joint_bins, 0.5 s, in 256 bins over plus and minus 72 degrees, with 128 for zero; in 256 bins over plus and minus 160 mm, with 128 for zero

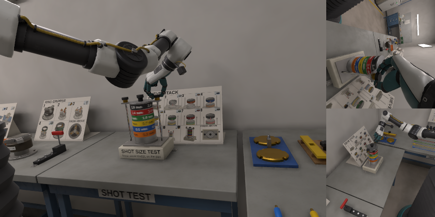R joints 44 55 58 89 -100 -119, 503 -540 276, 56 4 -82, -6 100 0, 25, tips 16 25 125, 24 65 126, 6 65 126, -10 40 66, -22 39 59. Torso joints 446. Base. Camera -421 -513 367, 98 -5 -17, -7 -99 -11

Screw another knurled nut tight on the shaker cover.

128 128 128 128 128 127 20 130 147 120 126 118 124 128 119 124 128 128 125 129 129 124 128 128 128 128
